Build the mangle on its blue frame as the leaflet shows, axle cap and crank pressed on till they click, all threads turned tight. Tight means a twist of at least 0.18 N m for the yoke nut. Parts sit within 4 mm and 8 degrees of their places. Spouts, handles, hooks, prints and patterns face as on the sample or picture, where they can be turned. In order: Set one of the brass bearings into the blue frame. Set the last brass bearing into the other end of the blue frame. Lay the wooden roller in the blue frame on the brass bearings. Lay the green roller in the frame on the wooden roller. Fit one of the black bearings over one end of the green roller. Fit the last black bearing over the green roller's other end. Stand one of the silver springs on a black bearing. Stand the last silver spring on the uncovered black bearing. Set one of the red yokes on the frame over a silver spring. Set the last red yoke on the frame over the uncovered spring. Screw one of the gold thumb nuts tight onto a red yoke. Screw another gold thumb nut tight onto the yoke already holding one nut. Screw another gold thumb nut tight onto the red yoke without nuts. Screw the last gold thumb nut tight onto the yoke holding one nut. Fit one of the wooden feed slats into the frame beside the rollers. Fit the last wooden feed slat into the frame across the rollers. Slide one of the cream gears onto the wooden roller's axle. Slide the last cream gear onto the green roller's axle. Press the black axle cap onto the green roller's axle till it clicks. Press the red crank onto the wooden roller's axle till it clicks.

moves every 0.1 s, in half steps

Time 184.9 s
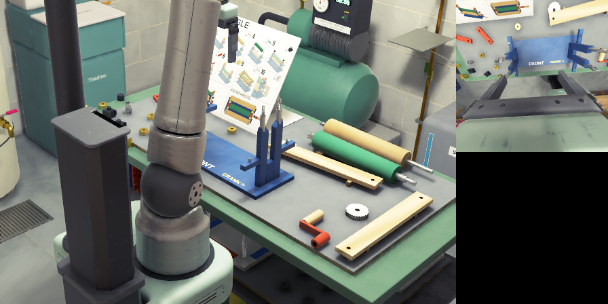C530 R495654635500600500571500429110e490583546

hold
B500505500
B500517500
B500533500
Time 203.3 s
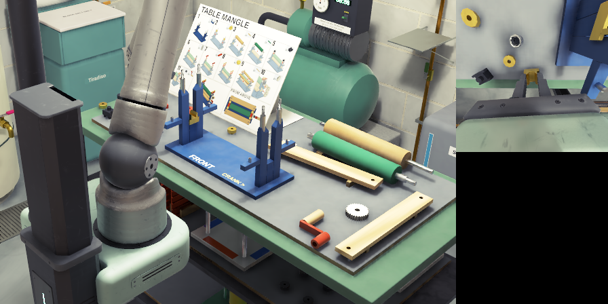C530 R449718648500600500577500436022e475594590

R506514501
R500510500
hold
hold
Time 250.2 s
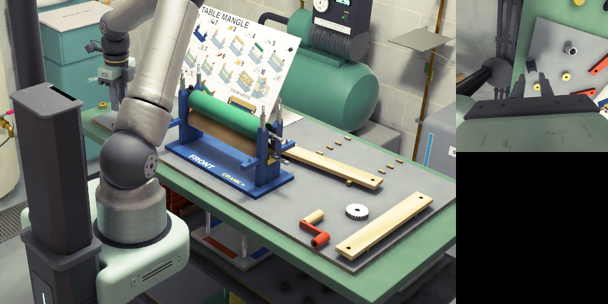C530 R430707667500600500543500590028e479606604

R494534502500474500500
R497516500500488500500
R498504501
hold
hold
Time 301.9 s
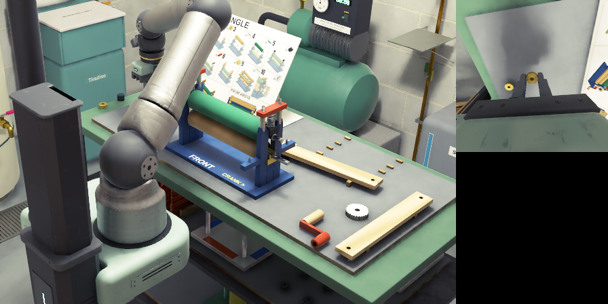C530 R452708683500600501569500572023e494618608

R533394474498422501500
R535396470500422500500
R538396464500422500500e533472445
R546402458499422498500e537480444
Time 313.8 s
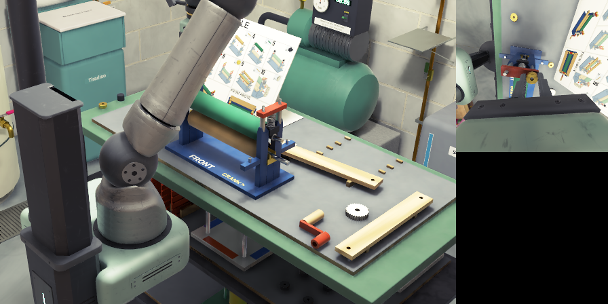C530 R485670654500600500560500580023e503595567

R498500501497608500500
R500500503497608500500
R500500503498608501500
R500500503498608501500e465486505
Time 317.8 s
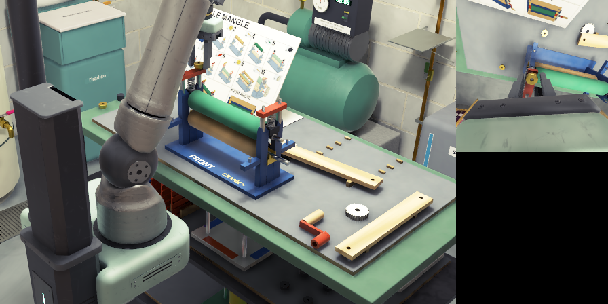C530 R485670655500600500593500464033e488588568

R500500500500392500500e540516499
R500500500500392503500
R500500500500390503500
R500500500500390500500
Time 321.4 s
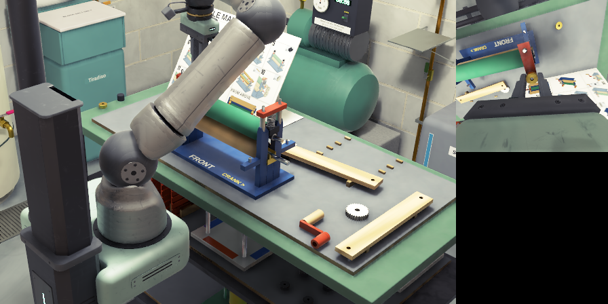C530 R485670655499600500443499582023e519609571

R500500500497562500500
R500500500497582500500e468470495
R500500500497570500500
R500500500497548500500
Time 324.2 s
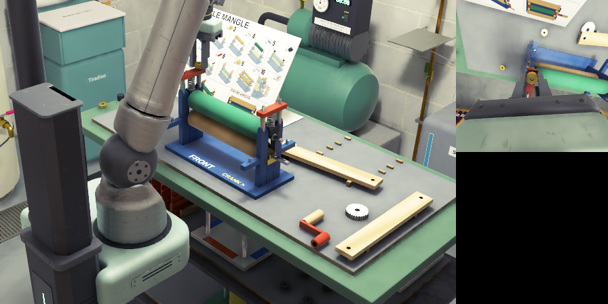C530 R485670654500600500586500450023e487587568

R501500502500536500500
R501500502500524500500
R501500502500518500500
R501500502500516500500
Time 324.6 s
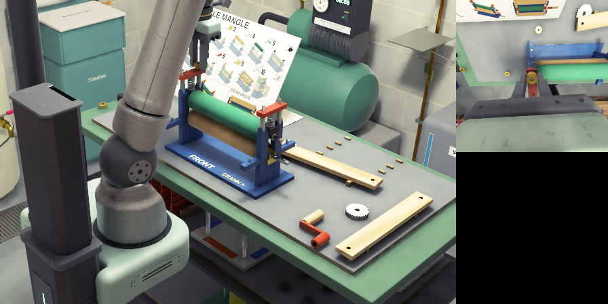C530 R485670654499600500573500432023e485586568

R501500502500516500500
R501500502500516500500
R501500502500516500500
R501500502500516500500
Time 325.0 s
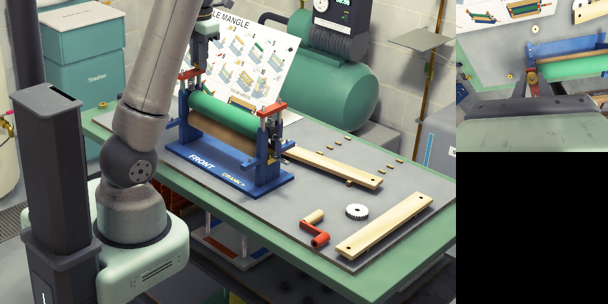C530 R485670654499600500564500423023e483586568

R501500502500516500500
R501500502500516500500
R501500502500516500500
R501500502500518500500
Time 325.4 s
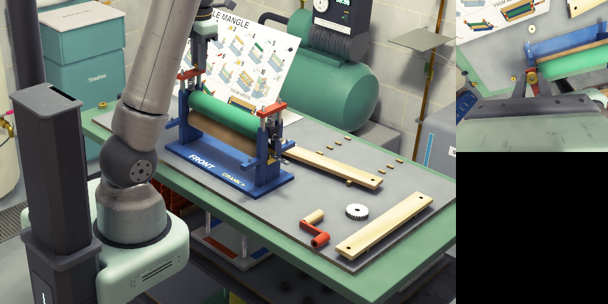C530 R485670654499600500553500415023e482586568

R501500502497530500500
R501500502497544500500
R501500502499550498500
R503500500497548500500
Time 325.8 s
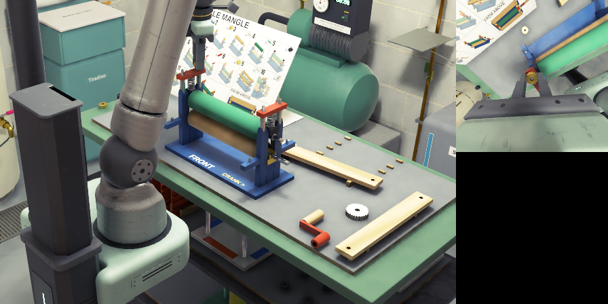C530 R485670655499600500526500403023e480585568

R503500500497536500500
R503500500497524500500
R503500500497518500500e507504502
R503500500497516500500
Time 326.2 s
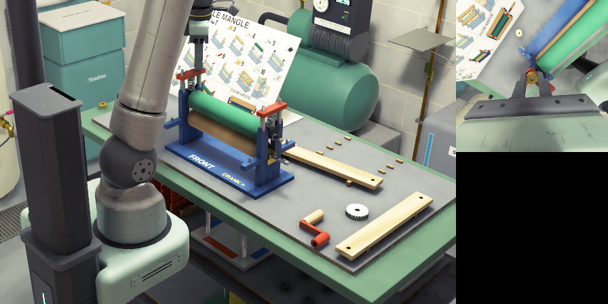C530 R485670655499600500504500400023e479585568

R503500500497516500500
R503500500497520500500
R503500500497532500500
R503500500497544500500
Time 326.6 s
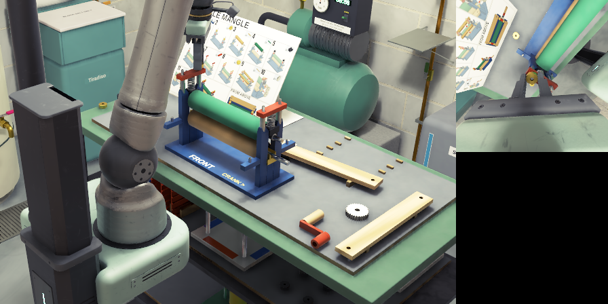C530 R485670655499600500486500401023e479585568

R503500500497548500500
R503500500497550500500
R503500500497552500500
R503500500497548500500
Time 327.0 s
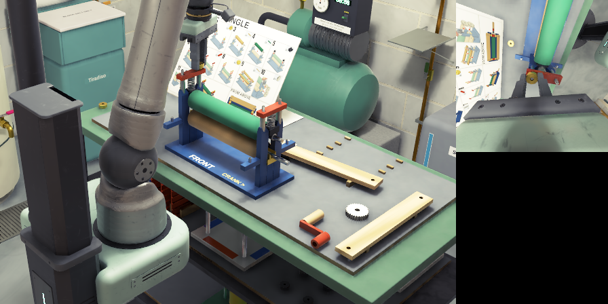C530 R485670655500600500449500414023e476584569

R503500500497536500500
R502500499497524500500
R502500499497518500500
R502500499497516500500
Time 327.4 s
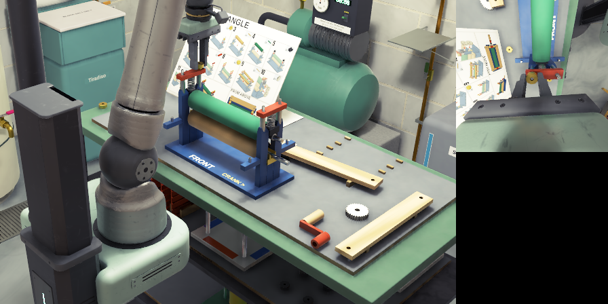C530 R485670655500600500432500427023e475584569

R502500499497516500500
R502500499497516500500
R502500499497518500500
R502500499498518501500
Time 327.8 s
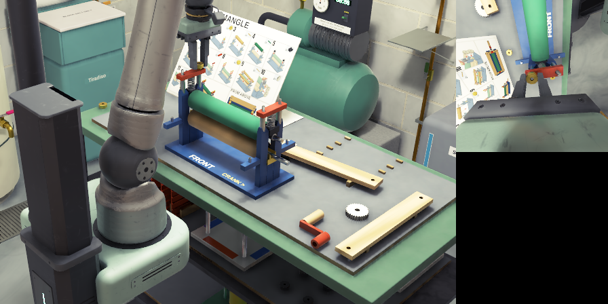C530 R485670655500600500423500436023e475584569

R502500499498516501500
R502500499497516500500
R502500499497516500500
R502500499498520501500
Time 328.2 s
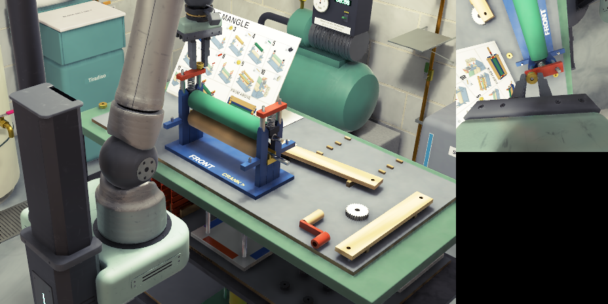C530 R485670655500600500415500447023e474584569

R502500499498532501500
R502500499497542500500
R502500499498536501500
R502500499498524501500
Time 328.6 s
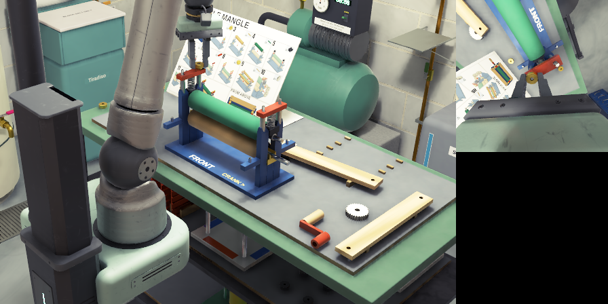C530 R485670655500600500405500470023e473584569

R502500499498518501500
R502500499498516501500
R502500499498516501500
R502500499498516501500
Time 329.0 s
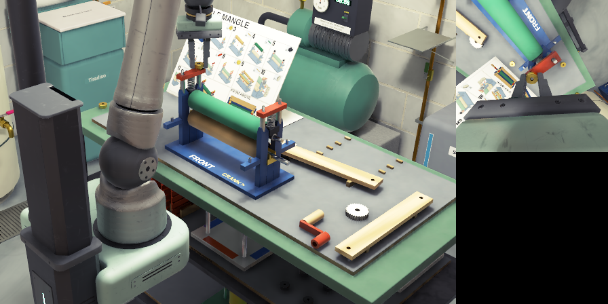C530 R485670655500600500401500483023e472584569

hold
hold
R502500499498500501510
hold
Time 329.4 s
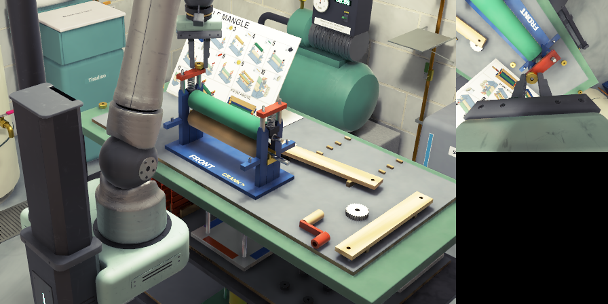C530 R485670655500600500401500488033e472584569

R500500500498500501500
hold
R498500501498492501500
R500500500500456500500e514502499
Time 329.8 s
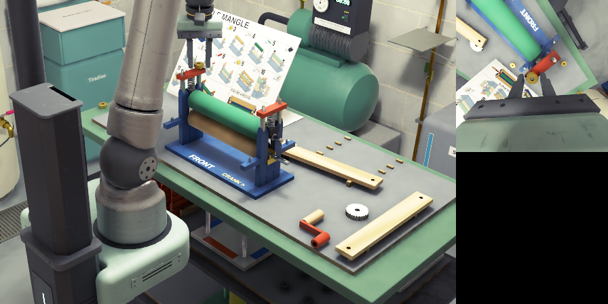C530 R485670655499600499401499485033e473584570

R500500500500418500500
R500500497500402500500
R498500501501398502500
R500500500501398502500
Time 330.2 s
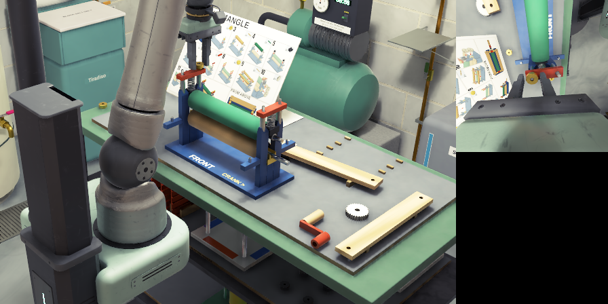C530 R485670655500600499434499425033e476584569

R500500500500398500500
R500500500500398500500e522506498
R500500500501398502500
R502500499501398502500
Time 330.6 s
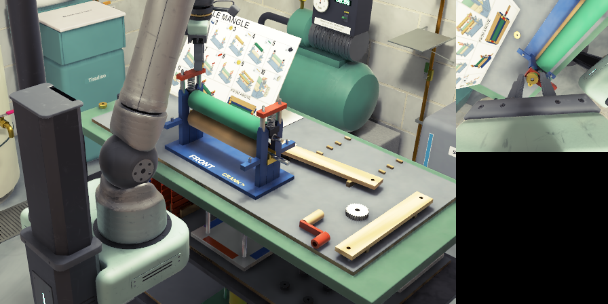C530 R485670655499600500506500400033e480585568

R498500501500398500500
R500502500500398500500
R502500499500398500500e532508498
R500500500500398500500
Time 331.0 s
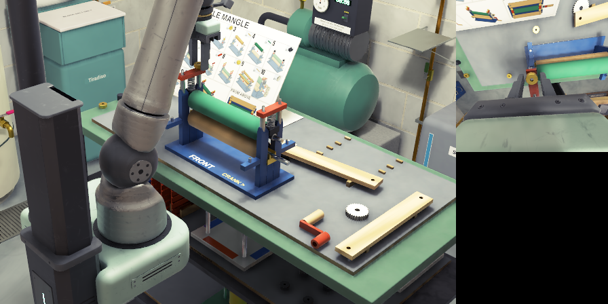C530 R485670654500600500575500434033e485587568

R501500502498398501500
R498500501498398501500
R500500500501406502500
R500500500501442502500e523510497
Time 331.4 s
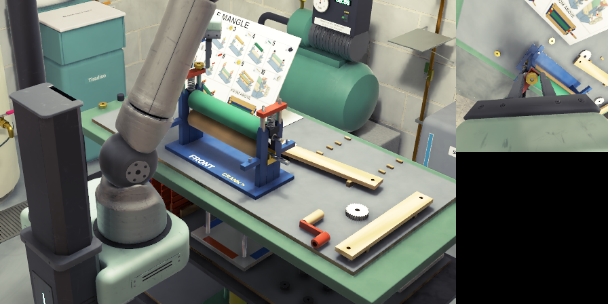C530 R485670655499600499600501504033e492589568

R499500498500480500500
hold
hold
R500500500500502500467
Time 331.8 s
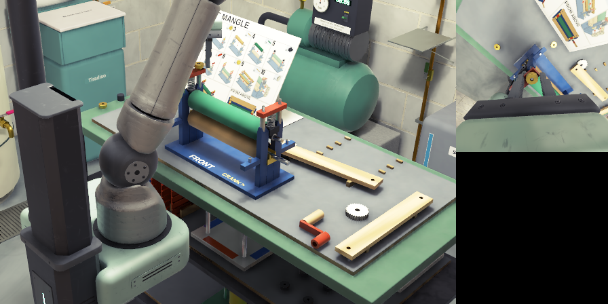C530 R485670655499600499599501513033e493590568

hold
R500500500500500500500
hold
R500500500500504500500
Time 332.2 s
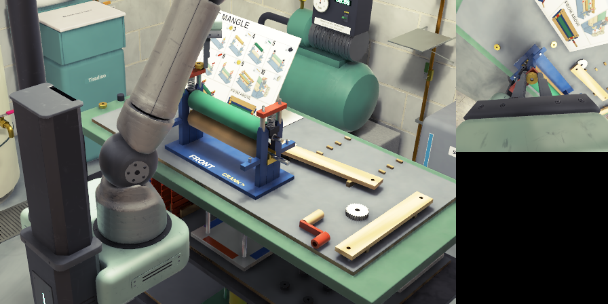C530 R485670655499600499599501512023e493590568

R500500500500522500500
R500500500500542500500
R500500500500552500500
R500500500500554500500
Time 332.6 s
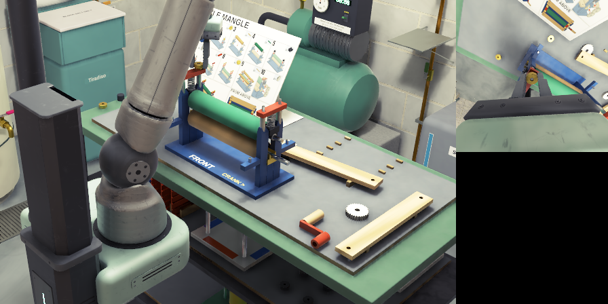C530 R485670655499600499598501480023e490588568

R500500500499554498500
R500500500499552498500
R500500500499552498500e491498502
R500500500499554498500
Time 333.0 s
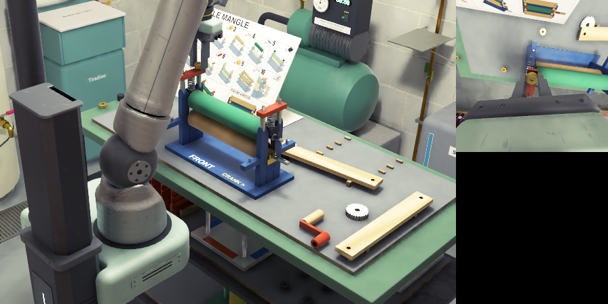C530 R485670655499600500582501442023e486587568

R500500500499552498500
R500500500499552498500
R500500500499552498500
R500500500499552498500
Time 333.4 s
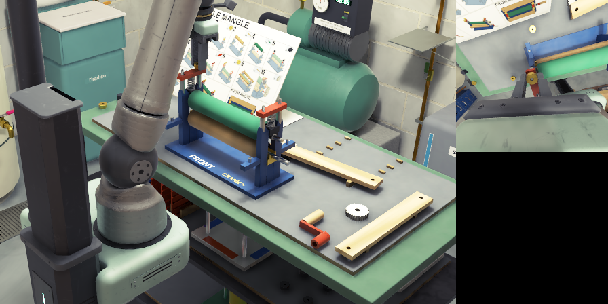C530 R485670655499600500552501415023e483586568

R500500500497554500500
R500500500497550500500
R500500500497536500500
R500500500497524500500
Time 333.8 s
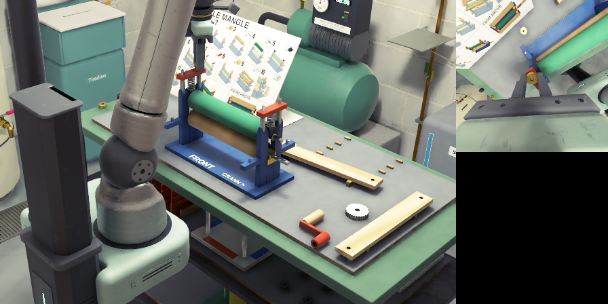C530 R485670655499600500522501402023e480585568

R500500500497520500500
R500500500497518500500
R500500500497516500500
R500500500497520500500
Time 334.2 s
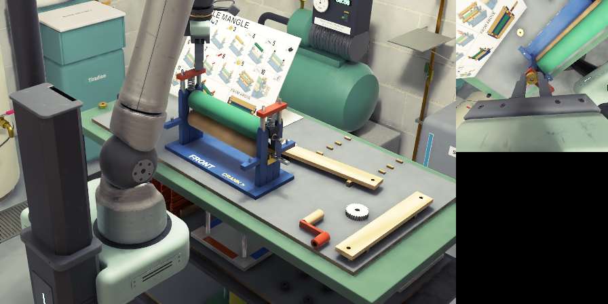C530 R485670655499600500508501400023e479585568

R500500500497532500500
R500500500497546500500
R500500500497552500500
R500500500497552500500e501502504
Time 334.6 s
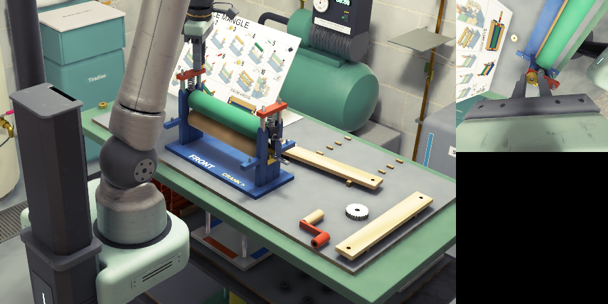C530 R485670655499600501473501404023e477585568

R500500500497552500500
R500500500497554500500
R500500500496554501500
R500500500496550501500
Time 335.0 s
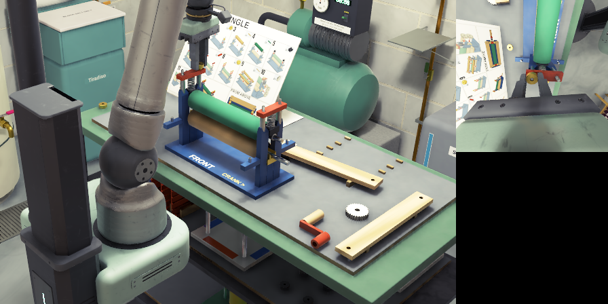C530 R485670655500600500437500422023e476584568

R500500500497538500500
R500500500498524501500
R500500500498518501500
R500500500498516501500
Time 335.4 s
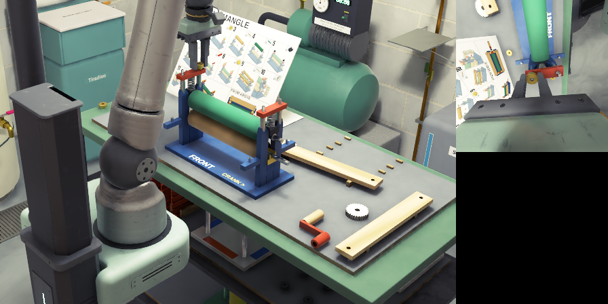C530 R485670655500600500423500436023e475584569

R500500500498516501500
R500500500498520501500
R500500500498534501500
R500500500498546501500
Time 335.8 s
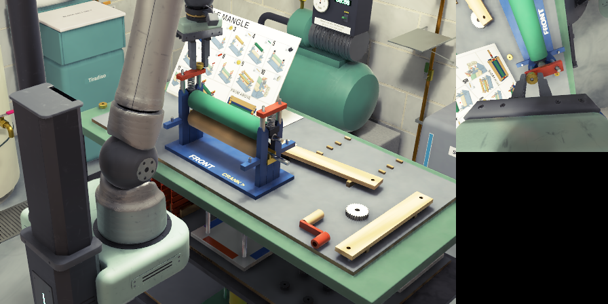C530 R485670655500600500411500454023e474584569

R500500500498552501500
R500500500497552503500
R501500502497552503500
R501498502498550501500
